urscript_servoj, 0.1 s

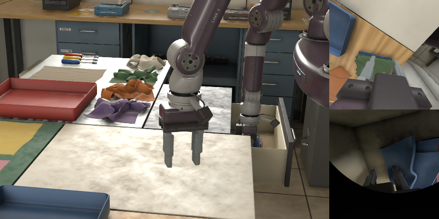R joints 47 68 72 40 37 7 -84, 238 -354 674, -1 11 -99, 1 -99 -11, 48. L joints 22 29 34 93 0 24 -91, 412 330 974, 0 0 -100, -94 -35 0, 50. Torso joints 826. Base. Camera 329 1336 1456, 11 -93 -34, -99 -13 2
servoj([0.8146, 1.1802, 1.2570, 0.6947, 0.6532, 0.1189, -1.4744]) # right
rq_move(125) # right
servoj([0.3808, 0.5056, 0.5914, 1.6200, -0.0069, 0.4209, -1.5841]) # left
rq_move(119) # left
set_torso([0.826])
set_base([0.000, 0.000, 0.0000])

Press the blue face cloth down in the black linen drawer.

servoj([0.8033, 1.1710, 1.2892, 0.6714, 0.6720, 0.1228, -1.4824]) # right
